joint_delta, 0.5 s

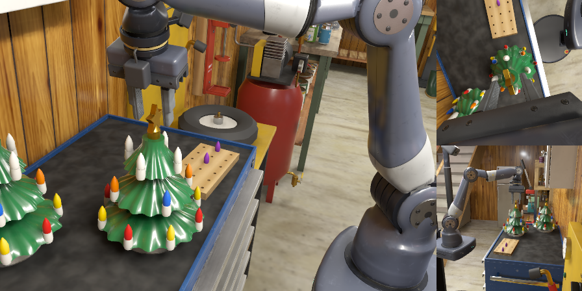R joints -37 31 51 -13 103 -67, 470 248 248, 5 -23 -97, -98 -20 -1, 42. Torso joints 524. Base. Camera 89 762 529, 40 -79 -46, -87 -49 9

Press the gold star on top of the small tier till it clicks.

R511477452496564473507 B500500500
